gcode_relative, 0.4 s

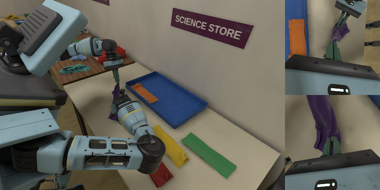R 492 -34 38, 25 53 -81, 91 -42 0, 7. L 556 76 180, -12 -44 -89, -96 26 0, 2. Base. Camera 119 -638 714, 53 58 -62, 75 -66 2

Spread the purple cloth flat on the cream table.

T1 G91 G1 X-0.6 Y-2.1 Z-6.4 A0.0 B0.0 C0.0 S4.6
T2 G91 G1 X-0.7 Y-4.4 Z-7.5 A0.0 B0.0 C0.0 S0.0
